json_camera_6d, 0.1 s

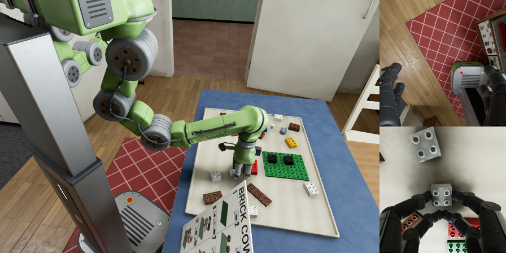R 188 171 867, -1 76 65, 11 -64 76, 26, tips 18 -22 146, 18 20 146, -18 4 146, -18 -6 146. L -356 -359 1316, -1 76 65, 81 39 -44, 126, tips 18 74 147, 18 -74 147, -18 -74 147, -18 74 147. Base. Camera 1580, 1 -76 -65
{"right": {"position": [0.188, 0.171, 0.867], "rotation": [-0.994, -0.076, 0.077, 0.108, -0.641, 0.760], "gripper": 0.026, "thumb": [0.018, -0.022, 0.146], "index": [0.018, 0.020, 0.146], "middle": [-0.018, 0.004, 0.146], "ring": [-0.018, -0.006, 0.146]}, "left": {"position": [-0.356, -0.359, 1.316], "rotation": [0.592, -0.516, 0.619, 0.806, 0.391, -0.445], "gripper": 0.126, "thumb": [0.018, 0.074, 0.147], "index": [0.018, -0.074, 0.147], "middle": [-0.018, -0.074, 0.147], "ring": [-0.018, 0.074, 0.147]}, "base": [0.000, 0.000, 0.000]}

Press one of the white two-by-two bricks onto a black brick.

{"right": {"position": [0.188, 0.171, 0.867], "rotation": [-0.994, -0.076, 0.077, 0.108, -0.641, 0.760], "gripper": 0.010, "thumb": [0.018, 0.008, 0.130], "index": [0.018, -0.022, 0.120], "middle": [-0.018, -0.038, 0.111], "ring": [-0.018, 0.035, 0.113]}, "left": {"position": [-0.356, -0.359, 1.316], "rotation": [0.592, -0.517, 0.619, 0.806, 0.391, -0.445], "gripper": 0.126, "thumb": [0.018, 0.074, 0.147], "index": [0.018, -0.074, 0.147], "middle": [-0.018, -0.074, 0.147], "ring": [-0.018, 0.074, 0.147]}, "base": [0.000, 0.000, 0.000]}
